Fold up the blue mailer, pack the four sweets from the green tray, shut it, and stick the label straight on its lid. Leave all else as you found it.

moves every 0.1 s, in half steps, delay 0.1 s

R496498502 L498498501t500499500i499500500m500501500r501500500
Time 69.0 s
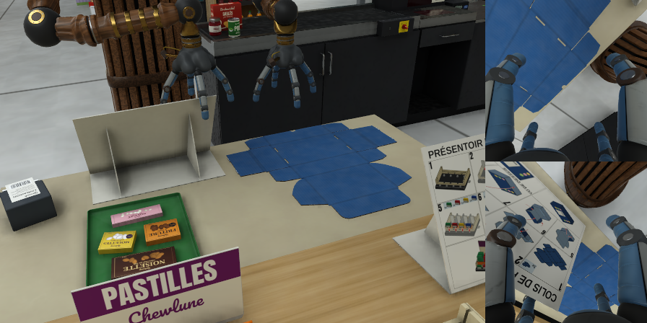C529 R456625582500600500596500528195t500390679i609500679m500609679r391500679e352560576 L531638625500600500404500472195t500610679i610500679m500390679r390500679e520572729

R496470502 L497496497t500494500i494500500m500506500r506500500
R498428501 L491492491t500488500i488500500m500512500r512500500
R493412494502502499500t500506500i494500500m500494500r506500500e504470474 L490490487t500489500i488500500m500512500r512500500
R482420484504506498500t500512500i489500500m500489500r511500500e492454459 L491490484t500492500i489500500m500511500r511500500
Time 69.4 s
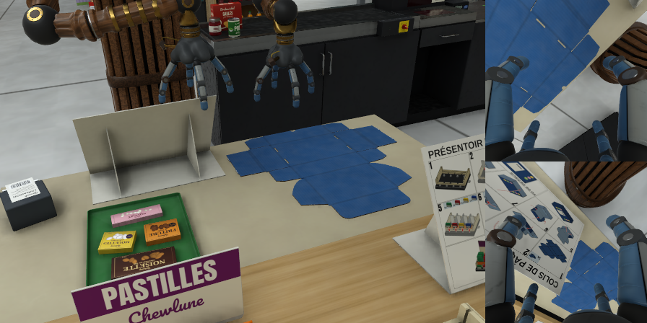C529 R456615582500600500596500528195t500391679i609500679m500609679r391500679e353558574 L530637623500600500404500472181t500600679i600500679m500400679r400500679e520572728

R467440467508514498500t500511500i489500500m500489500r511500500e470456463 L491488484t500495500i489500500m500511500r511500500
R452464447514522498500t500508500i489500500m500489500r511500500e446460469 L489488485t500495500i489500500m500511500r511500500
R439480433516528497500t500505500i489500500m500489500r511500500e430466477 L489490485t500494500i489500500m500511500r511500500
R433488430518530496500t500505500i489500500m500489500r511500500e428486496 L489490485t500493500i489500500m500511500r511500500
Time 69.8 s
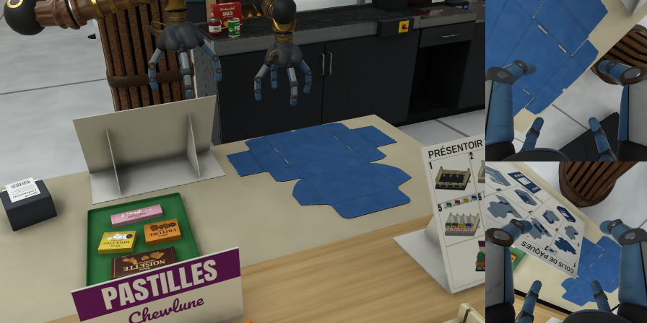C529 R448604573502600507599497515171t500404679i595500679m500595679r406500679e345550567 L528635620499600500404500472159t500592679i587500679m500413679r413500679e520573724

R433490430518530496500t500506500i489500500m500489500r511500500e434502510 L490488487t500492500i489500500m500511500r511500500
R433490430518530496500t500507500i489500500m500489500r511500500e440506514 L492488486t500491500i489500500m500511500r511500500
R435490431518530496500t500508500i489500500m500489500r511500500 L493490485t500491500i488500500m500512500r512500500
R435490429516530497500t500508500i489500500m500489500r511500500 L492490486t500491500i488500500m500512500r512500500
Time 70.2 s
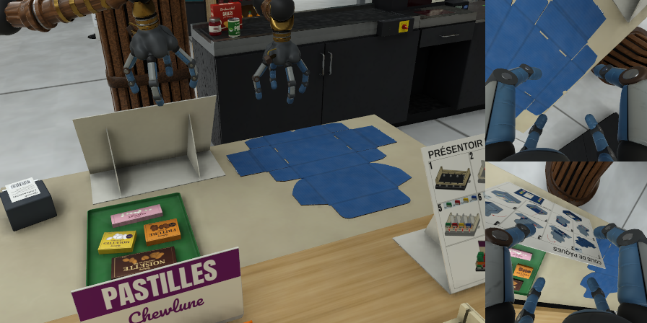C529 R434602557509598519599493490149t500412679i581500679m500581679r419500679e329549568 L527633616500600500404500472136t500582679i573500679m500427679r427500679e520575720

R432492428516530497500t500509500i489500500m500489500r511500500 L492490486t500491500i488500500m500512500r512500500
R433492430518530496500t500509500i489500500m500489500r511500500 L492490486t500491500i488500500m500512500r512500500
R434490431516530497500t500509500i488500500m500488500r512500500e467492504 L489490485t500489500i488500500m500512500r512500500
R434490431516530497500t500509500i488500500m500488500r512500500e470488501 L489490485t500488500i488500500m500512500r512500500
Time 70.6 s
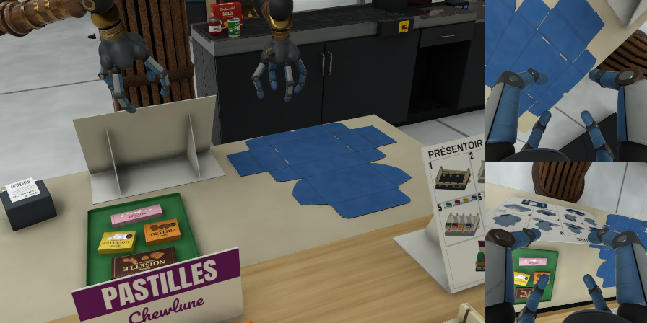C529 R420600541518594530594493467124t500424679i567500679m500567679r433500679e319550572 L525631613500600500404500472109t500570679i559500679m500441679r441500679e520576717

R433490430516530497500t500510500i488500500m500488500r512500500 L492490486t500488500i487500500m500513500r513500500e511500480
R435490431516530497500t500511500i487500500m500487500r513500500 L492490486t500487500i487500500m500513500r513500500e519492480
R435490431516530497500t500512500i487500500m500487500r513500500 L492490486t500487500i487500500m500513500r513500500e522490481
R434490431516530497500t500512500i487500500m500487500r513500500 L492490486t500487500i487500500m500513500r513500500e524490480
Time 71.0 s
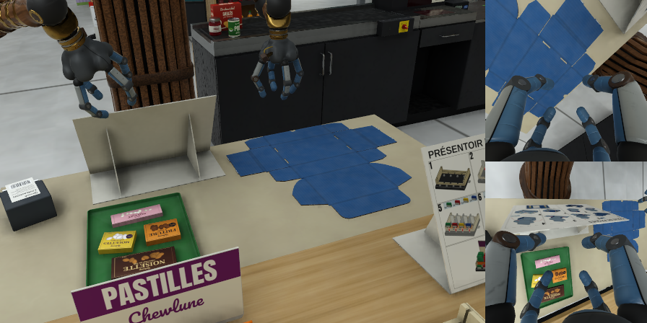C529 R406598525528589537583497445096t500436679i552500679m500552679r448500679e313548572 L523629609500600500404500472078t500554679i544500679m500456679r456500679e522576713

R452494452512522497500t500513500i487500500m500487500r513500500 L496492491t500487500i488500500m500512500r512500500e517492484
R478496481504510498500t500513499i487500499m500487499r513500499 L498496496t500487499i494500499m500506499r506500499e507496490
Rt500513499i487500499m500487499r513500499 L498498501t500487499i495500499m500505499r505500499
Rt500513500i494500500m500494500r506500500 Lt500496498i491500497m500509497r508500497
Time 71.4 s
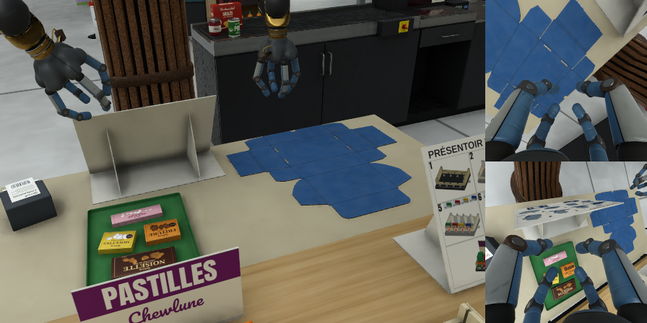C529 R398597516535585539575500434064t500453679i537500679m500537679r463500679e310546572 L522628607500600500404500472049t500537679i532500679m500468679r468500679e525574710

Rt500512500i495500500m500495500r505500500 Lt500488494i477500489m500523489r523500489
R501500502t500511500 Lt500497501i501500501m500499501r500500501
Rt500507496i485500494m500485494r515500494 Lt500494498i494500497m500506497r506500497
Rt500501500i499500500m500499500r501500500 L497498503t500487494i485500491m500515491r515500491
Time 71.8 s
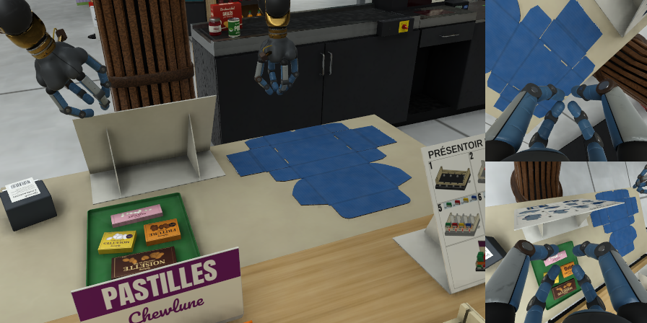C529 R398597517534586539575500434045t500467679i531500679m500531679r469500679e310546572 L523628607500600500404500472025t500527675i517500673m500483673r482500673e525574710

Rt500504499i495500498m500495498r505500498 Lt500503502i506500503m500494503r493500503
Rt500512496i487500493m500487493r513500493 Lt500506505i514500507m500486507r486500507
Rt500501501i504500502m500504502r496500502 Li517500508m500483508r483500508
hold
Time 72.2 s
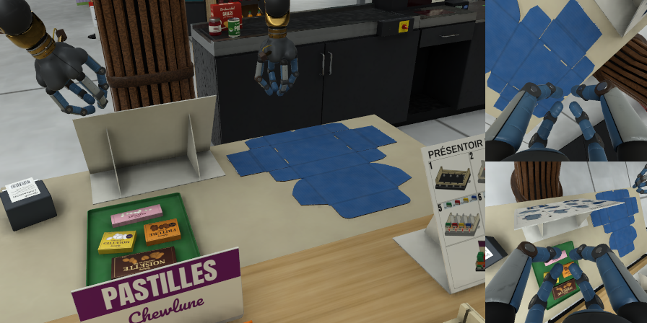C529 R398597517534586539575500434028t500474676i522500675m500522675r478500675e310546572 L522628607500600500404500472030t500527677i522500676m500478676r478500676e525574711

hold
B499503499
B497508497
Rm500501500r499500500 B495513494
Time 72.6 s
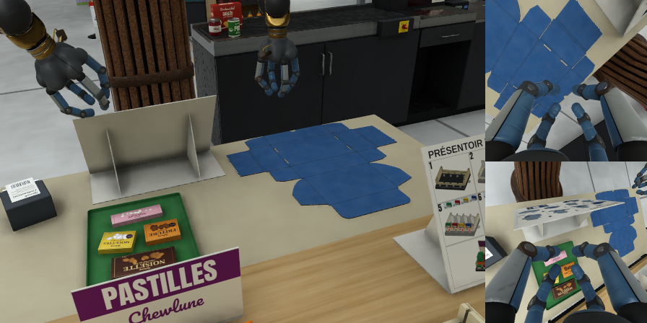C529 R398597517534586539575500434039t500471679i529500679m500529679r471500679e310546572 L523628607500600500404500472040t500530679i530500679m500470679r470500679e526574711

B494519492
B492524491
B490529489
B489533487
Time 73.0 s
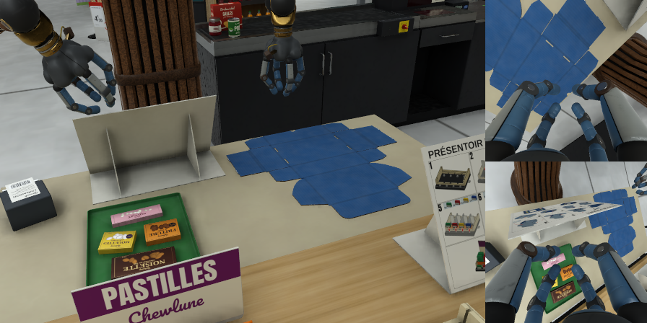C529 R402597523535586538574499432040t500471679i529500679m500530679r470500679e314546579 L528627610500600500403500475040t500530679i530500679m500470679r470500679e533574713

B488537485
B486542483
B485546481
B484550480
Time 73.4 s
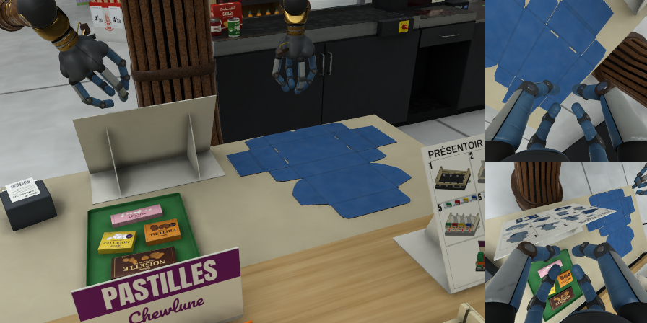C529 R409597533537586536570499429040t500471679i529500679m500530679r470500679e324546593 L539627614500600500402500480040t500530679i530500679m500470679r470500679e548574716

B483553479
B482556478
B481559477
B480561475
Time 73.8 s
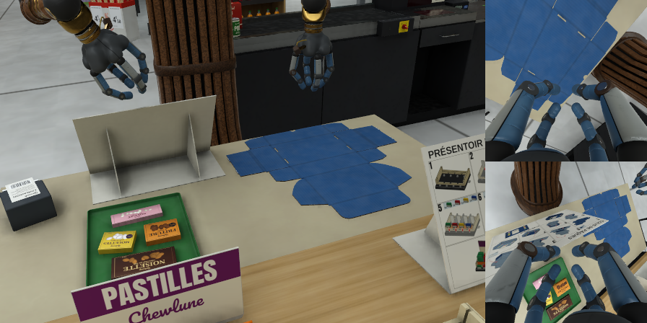C529 R419597547540586533565499424040t500471679i529500679m500530679r470500679e338546611 L555627619500600500401500486040t500530679i530500679m500470679r470500679e570574720

B480563474
B480565474
B479566474
B478566474
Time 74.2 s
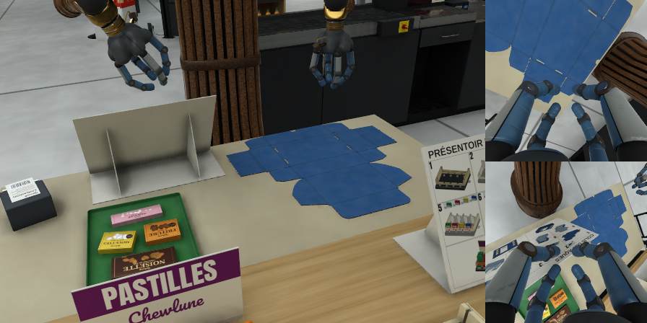C529 R433597562542586530559499419040t500471679i529500679m500530679r470500679e357546633 L574627623500600500400500495040t500530679i530500679m500470679r470500679e596574722

B478567473
B479567473
B479566474
B479565474
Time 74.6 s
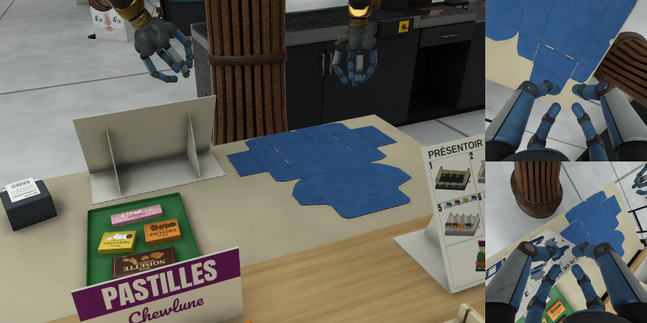C529 R448597577544586526552499415040t500471679i529500679m500530679r470500679e378546653 L594627626500600500400500503040t500530679i530500679m500470679r470500679e624574723

B480564474
B481562475
B481560476
B481557477
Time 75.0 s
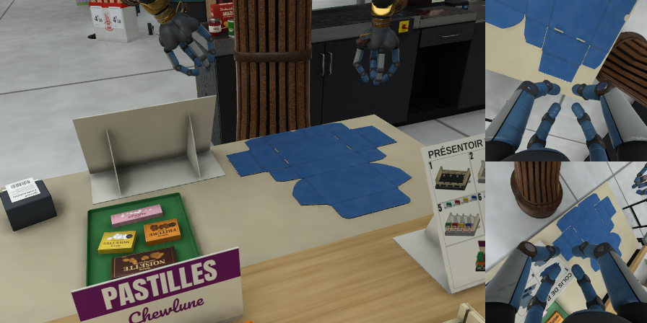C529 R464597589546586523545500411040t500471679i529500679m500530679r470500679e400546671 L613628626500600500401500511040t500530679i530500679m500470679r470500679e651574721

B482554478
B484551480
B485547481
B486543483
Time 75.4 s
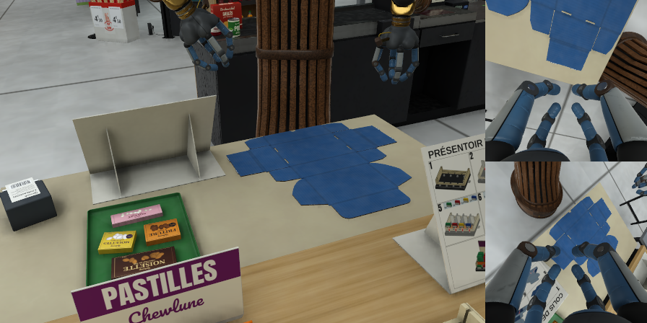C529 R478597599548586520539499408040t500471679i529500679m500530679r470500679e420546686 L629628626500600500401500517040t500530679i530500679m500470679r470500679e674574718

B487539484
B488535486
B490530488
B492525490
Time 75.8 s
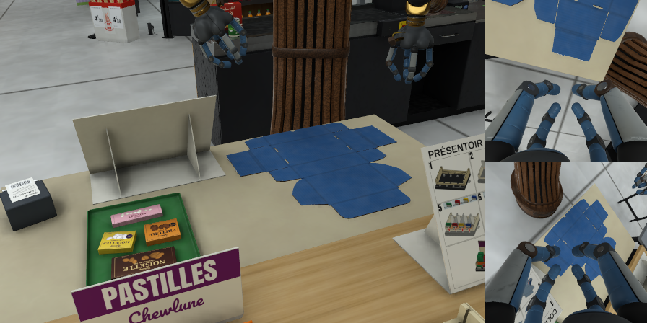C529 R488597605548586518535500406040t500471679i529500679m500530679r470500679e435546695 L640628625500600500402500522040t500530679i530500679m500470679r470500679e690574715

B493520492
B494515494
B496510496
hold
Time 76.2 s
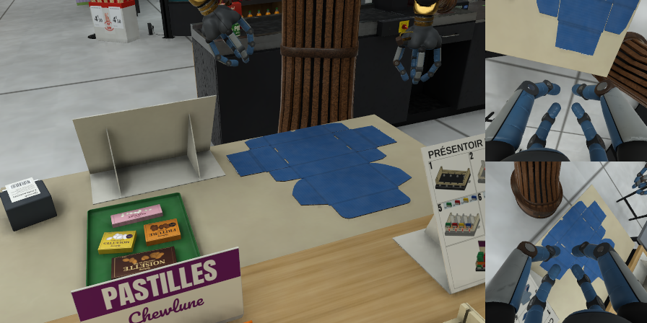C529 R493597608549586516533500405040t500471679i529500679m500530679r470500679e444546700 L646628625500600500403500524040t500530679i530500679m500470679r470500679e699574713

hold
L496498502
hold
hold
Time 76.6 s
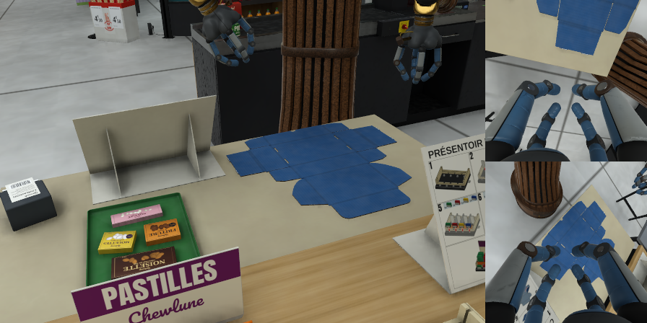C529 R493597608549586516532500405040t500471679i529500679m500530679r470500679e444546700 L646628625500600500403500524040t500530679i530500679m500470679r470500679e700574713

hold
hold
Le483512501
Le460528509
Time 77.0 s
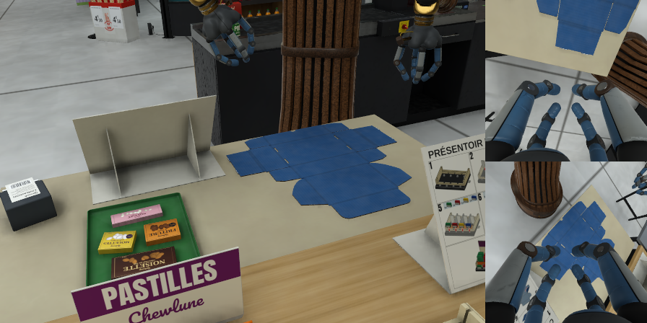C529 R493597608549586516532500405040t500471679i529500679m500530679r470500679e444546700 L646628625500600500403500524040t500530679i530500679m500470679r470500679e700574713

Le447534513
Le444534512
Le443532511
Le443530511
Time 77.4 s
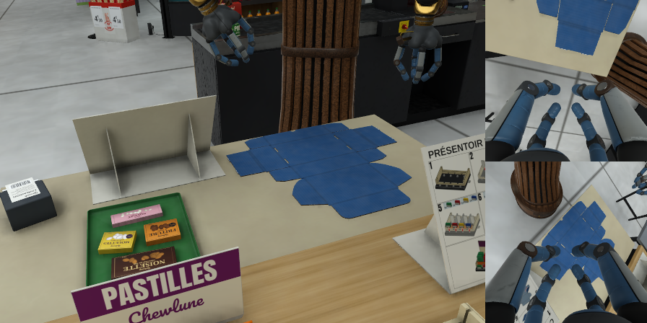C529 R493597608549586516532500405040t500471679i529500679m500530679r470500679e444546700 L646627625499600500403499524040t500530679i530500679m500470679r470500679e690581717

Le444526508
Le443524506
Le443522504
Le442522502
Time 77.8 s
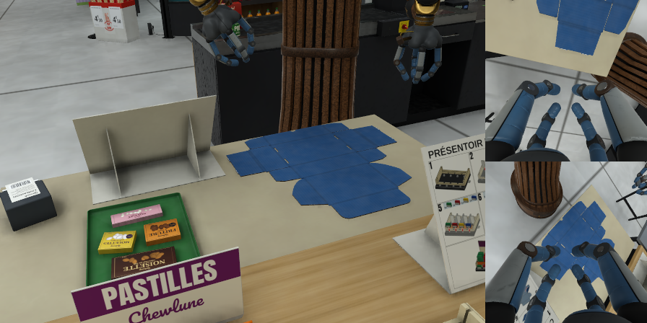C529 R493597608549586516532500405040t500471679i529500679m500530679r470500679e444546700 L646627625499600500403499524040t500530679i530500679m500470679r470500679e678587720

Le452516500
hold
hold
hold
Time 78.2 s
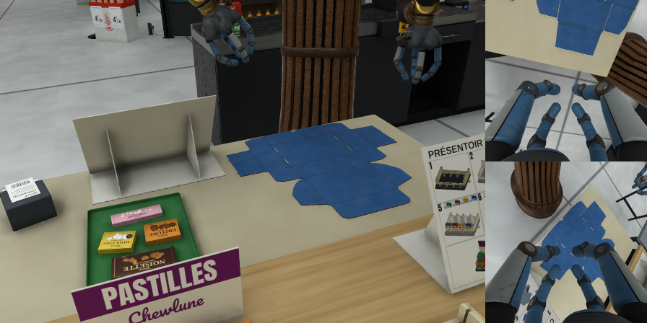C529 R493597608549586516532500405040t500471679i529500679m500530679r470500679e444546700 L646627625499600500403499524040t500530679i530500679m500470679r470500679e669590721

hold
L499500503
L495500504
L492502506501500502500
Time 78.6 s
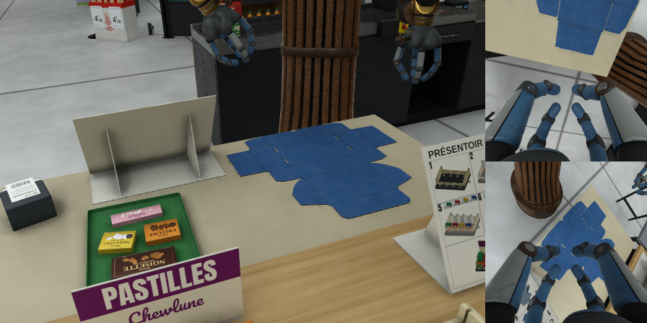C529 R493597608549586516532500405040t500471679i529500679m500530679r470500679e444546700 L646628625500600500403500524040t500530679i530500679m500470679r470500679e670590721

L490504507
L488504508501502502500
L484504509502502504500e482506499
L480504509501500506500e477508502
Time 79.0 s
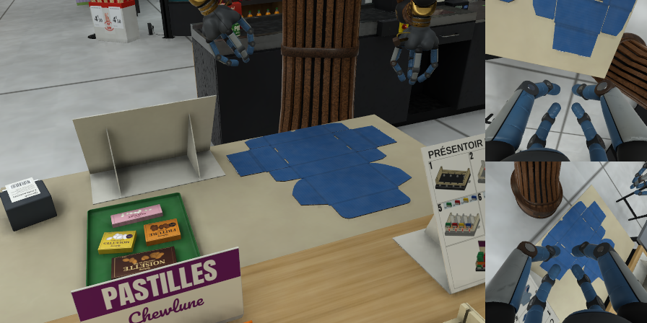C529 R493597608549586516532500405040t500471679i529500679m500530679r470500679e444546700 L643629626498600501403498525040t500530679i530500679m500470679r470500679e669590722

L476506511501500506500e478506501
L472506511502502504500e478506501
L470506511502502505500e478506499
L466506511502502505500e476506500
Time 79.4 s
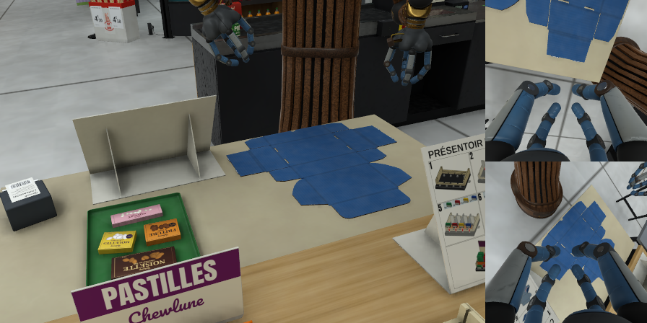C529 R493597608549586516532500405040t500471679i529500679m500530679r470500679e444546700 L637630628495600502404494526040t500530679i530500679m500470679r470500679e665591723

L464506512501502506500e472506502
L459504512502502508500e470506503
L457502511502502510500e467508500
L454502510502502510500e466508498
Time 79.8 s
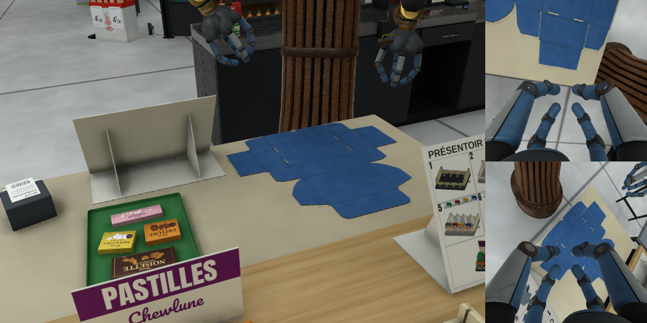C529 R493597608549586516532500405040t500471679i529500679m500530679r470500679e444546700 L629631630490599503404490527040t500530679i530500679m500470679r470500679e661592724

L451502509502502508500e464508499
L449498508500504509500e463506497
L446496507501504511500e463506497
L443492504501502511500e460506494
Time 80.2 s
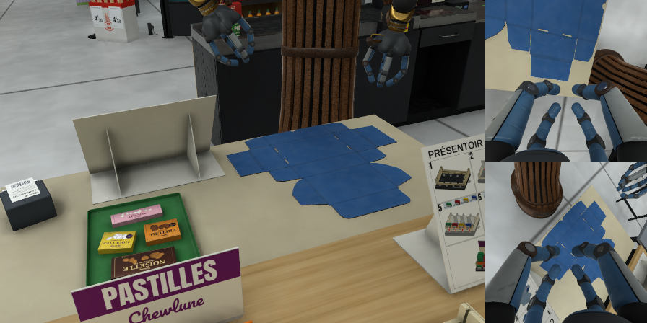C529 R493597608549586516532500405040t500471679i529500679m500530679r470500679e444546700 L618632631483599504406483529040t500530679i530500679m500470679r470500679e655593725

L442490502499504512500e459504492
L441488501499504512500e461504491
L440484499499504512500e461504487
L438480495499504512500e460504485
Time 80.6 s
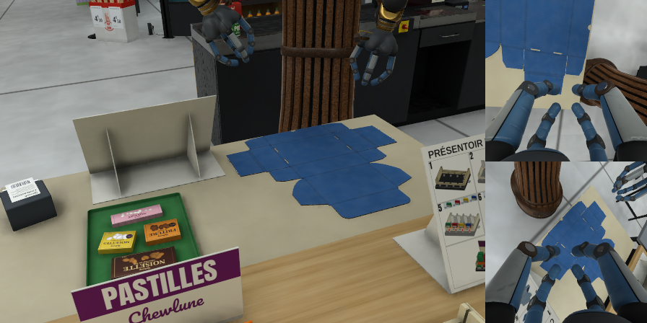C529 R493597608549586516532500405040t500471679i529500679m500530679r470500679e444546700 L602629631474597505409474532040t500530679i530500679m500470679r470500679e648594724

L438478493497504512500e459502483
L439474491497504512500e461500483
L440470488494504511500e464500479
L439466486494504511500
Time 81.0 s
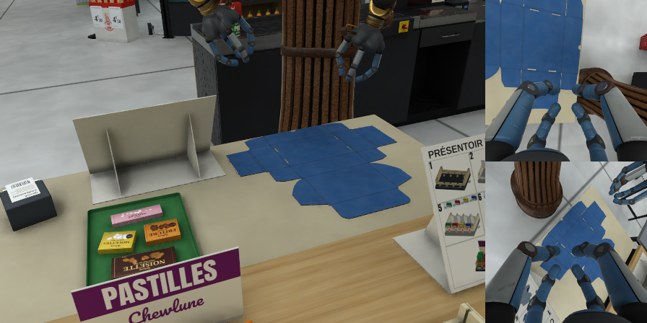C529 R493597608549586516532500405040t500471679i529500679m500530679r470500679e444546700 L588624629466594503412467535040t500530679i530500679m500470679r470500679e640595721

L442464485494504511500
L443460482494506511500
L447458480494506511500
L449456479492504510500e474494468
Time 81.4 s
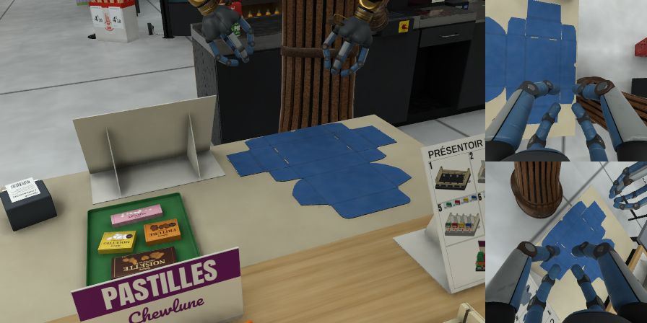C529 R493597608549586516532499405040t500471679i529500679m500530679r470500679e444546700 L574615625459591501417462540040t500530679i530500679m500470679r470500679e633594716

L452454478491504509500e480494465
L450446472489506509500e481494458
L451442470487506510500e478492453
L461448472488506508500e485492456
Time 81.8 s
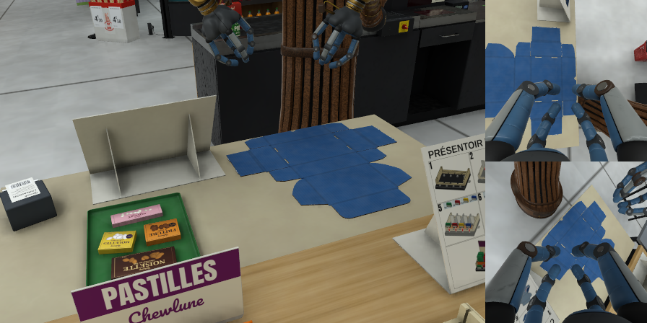C529 R493597609549586516532499405040t500471679i529500679m500530679r470500679e444546700 L564607620454589497420460545040t500530679i530500679m500470679r470500679e628593709

L464452475490506507500e489490457
L470452474489506505500e493488457
L476452476489506505500e495488456
L480452476489506505500e500488456
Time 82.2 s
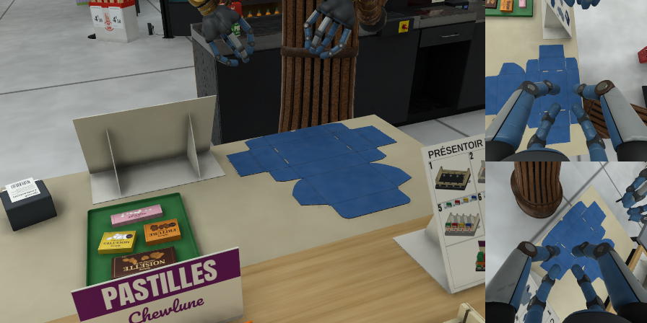C529 R493597608549586516532499405040t500471679i529500679m500530679r470500679e444546700 L556596613450586492424461552040t500530679i530500679m500470679r470500679e626591700

L483456477490506502500e503488454
L487458477489504501500e508486455
L487458477487504501500e512486453
L489458476487506501500e516484453
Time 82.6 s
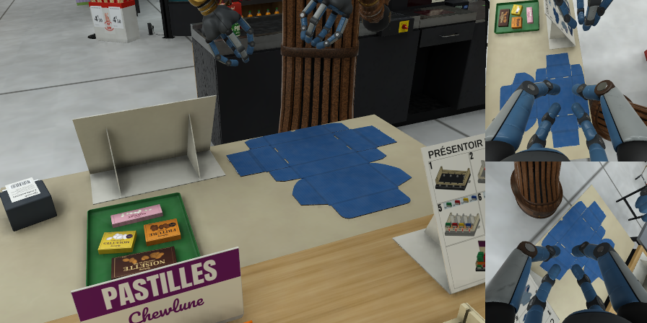C529 R493597608549586516532499405040t500471679i529500679m500530679r470500679e444546700 L551585607449585486427465559040t500530679i530500679m500470679r470500679e627589691

L493460479489506501500e520482451
L495462478489504501500e522482452
L495464480488504499500e527482453
L496466482488506499500e529478452
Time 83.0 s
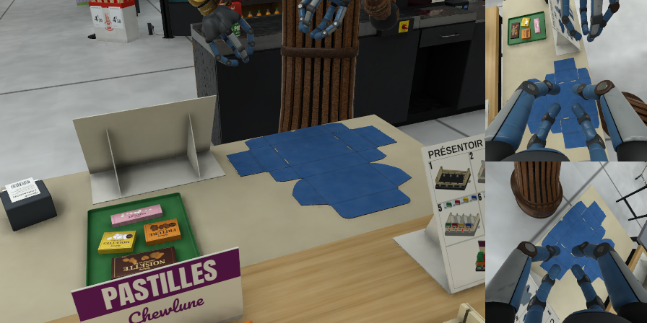C529 R493597608549586516532499405040t500471679i529500679m500530679r470500679e444546700 L548577601449584481429471564040t500530679i530500679m500470679r470500679e631585681

L497468484489506501500e534478454
L500472487491506500500e537476457
L503478488490506498500e540474458
L507484490492504497500e543474460
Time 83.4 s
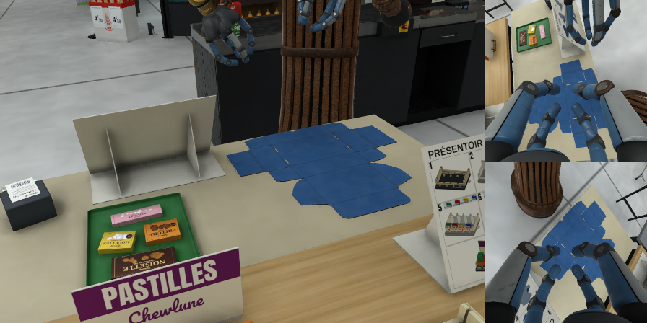C529 R493597608549586516532499405040t500471679i529500679m500530679r470500679e444546701 L547570597449583476432478569040t500530679i530500679m500470679r470500679e638581671

L510490493495504498500e545476464
L515496495494504496500e549474467
L518502496496504495500e550474470
L522508499498504495500e549474473
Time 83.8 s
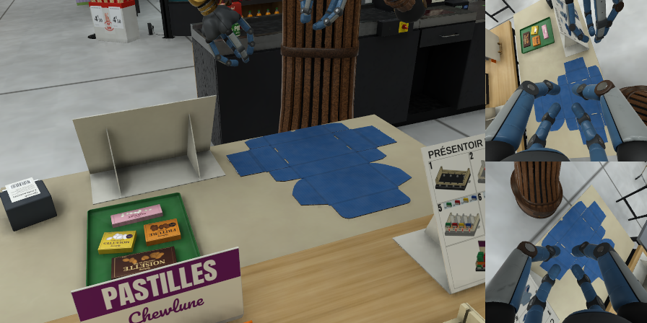C529 R493597608549586516532499405040t500471679i529500679m500530679r470500679e444546701 L549569595451583473433484572040t500530679i530500679m500470679r470500679e648575664

L522514501499504494500e549474478
L527518501499504494500e550474479
L530522504501502493500e550474484
L533526505503502492500e549474487
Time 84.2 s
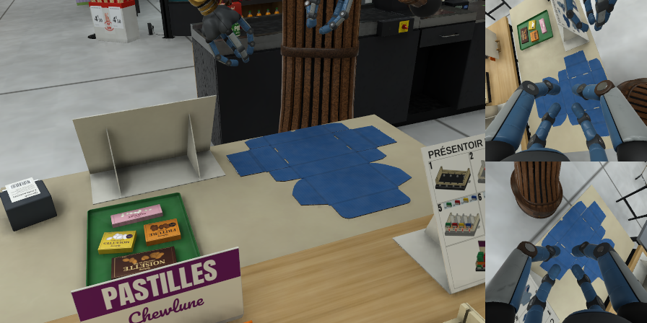C529 R493597608549586516532499405040t500471679i529500679m500530679r470500679e444546701 L554573595455585473434488574040t500530679i530500679m500470679r470500679e660570660

L534528507503502492500e547474487
L535530508503500492500e546476490
L535530510503500492500e545476493
L538530511505502491500e541476494
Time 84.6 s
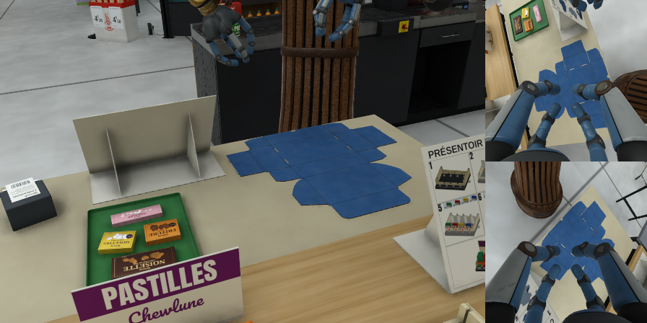C529 R493597608549586516532499405040t500471679i529500679m500530679r470500679e444546701 L561579596460588475433491574040t500530679i530500679m500470679r470500679e670566658

L538532511506500493500e540478497
L538532511506500493500e539478498
L537530514506500493500e534480498
L536528512506498493500e532480498
